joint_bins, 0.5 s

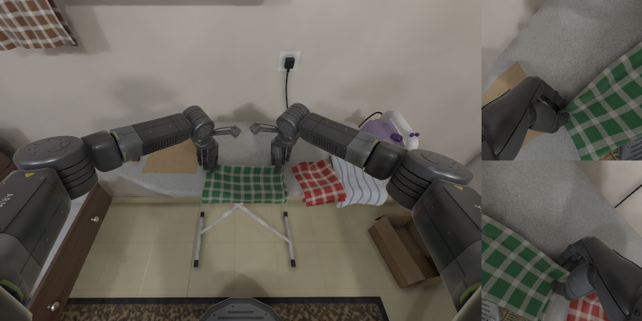R joints 69 24 -80 69 60 -73 44, 553 -126 907, -37 -2 -93, 93 3 -37, 29, tips 15 25 125, 21 69 126, 4 68 125, -13 69 121, -28 71 109. L joints 74 21 -91 68 67 -68 48, 548 100 901, -37 3 -93, -93 5 37, 0, tips 15 -39 124, 22 -53 126, 4 -54 125, -12 -47 122, -28 -51 109. Torso joints 390. Base. Head 0 49. Camera 72 0 1484, 66 0 -75, 0 -100 0

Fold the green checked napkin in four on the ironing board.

136 148 126 173 111 132 151 109 128 124 128 128 133 128 128 132 128 128 133 128 128 133 128 128 128 128 128 128 128 128 0 128 128 128 128 128 128 128 128 128 128 128 128 128 128 128 127 128 128 128 128 128
